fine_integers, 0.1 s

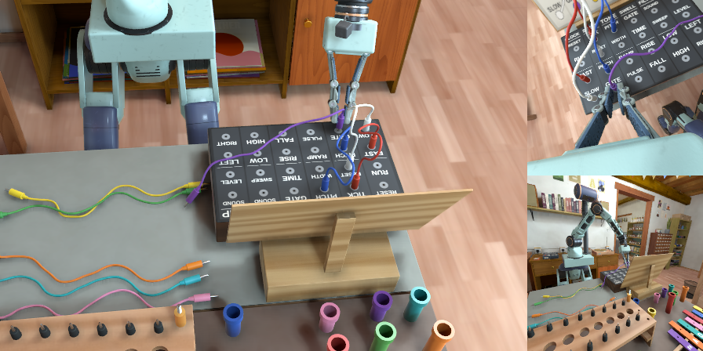R 337 400 101, 53 -9 -85, -16 -99 0, 11. Base. Camera 1192 105 933, -64 11 -76, 11 99 5
33728,39990,10084,29650,-2433,8555,1103,0,0,0

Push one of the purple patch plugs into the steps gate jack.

33728,39988,8909,29670,-2410,8482,0,-19,-16,0
